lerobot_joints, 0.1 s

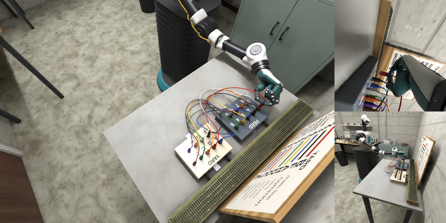R joints 55 -4 46 -64 -36 -7, 778 -301 87, 36 -86 -36, 93 34 14, 0, tips 17 38 106, 19 54 108, 6 45 62, -10 43 56, -22 42 51. Torso joints 270. Base. Camera 829 -791 694, -40 26 -88, 62 78 -5
{"j1.pos": 55.4, "j2.pos": -3.9, "j3.pos": 45.9, "j4.pos": -63.9, "j5.pos": -36.5, "j6.pos": -7.3, "grip.pos": 0, "thumb_x.pos": 16.6, "thumb_y.pos": 38.1, "thumb_z.pos": 106.1, "index_x.pos": 19.0, "index_y.pos": 53.5, "index_z.pos": 107.8, "middle_x.pos": 6.5, "middle_y.pos": 45.3, "middle_z.pos": 62.4, "ring_x.pos": -9.8, "ring_y.pos": 43.0, "ring_z.pos": 55.8, "little_x.pos": -21.9, "little_y.pos": 41.6, "little_z.pos": 50.8, "t1.pos": 269.6, "forward.pos": 0.0, "left.pos": 0.0, "turn_left.pos": 0.0}

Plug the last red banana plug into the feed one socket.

{"j1.pos": 55.1, "j2.pos": -3.9, "j3.pos": 45.5, "j4.pos": -64.6, "j5.pos": -36.2, "j6.pos": -6.5, "grip.pos": 0, "thumb_x.pos": 18.3, "thumb_y.pos": 44.1, "thumb_z.pos": 103.1, "index_x.pos": 20.3, "index_y.pos": 47.6, "index_z.pos": 104.1, "middle_x.pos": 6.5, "middle_y.pos": 45.1, "middle_z.pos": 63.1, "ring_x.pos": -9.9, "ring_y.pos": 42.5, "ring_z.pos": 55.8, "little_x.pos": -21.5, "little_y.pos": 41.7, "little_z.pos": 50.9, "t1.pos": 269.6, "forward.pos": 0.0, "left.pos": 0.2, "turn_left.pos": 0.0}
